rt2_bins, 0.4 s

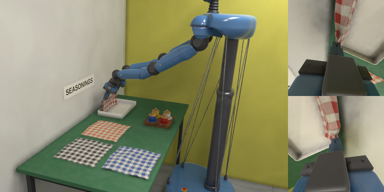R 774 -83 930, 43 -1 -90, 90 1 43, 2. L 775 116 930, 43 0 -90, -90 0 -43, 3. Base. Camera -80 1924 1614, 27 -91 -31, -95 -30 4

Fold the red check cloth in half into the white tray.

0 107 128 114 128 128 128 248 107 128 114 128 128 128 255 128 128 128
